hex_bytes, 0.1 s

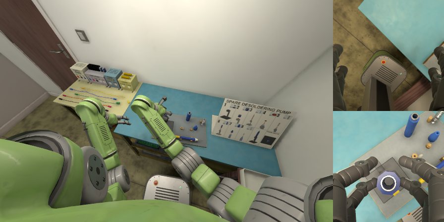R -4 594 408, 42 81 41, 70 -1 -71, 29, tips 18 -23 147, 18 23 147, -18 23 147, -18 -24 147. L -304 616 316, 5 98 17, 87 -13 47, 126, tips 18 74 147, 18 -74 147, -18 -74 147, -18 74 147. Base. Camera 803, 0 82 58, 100 0 0

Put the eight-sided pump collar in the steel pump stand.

7F28058347E97D980BC41800800800800800800800800800800800800800800800800800800000800800800800800800800800800800800800800800800
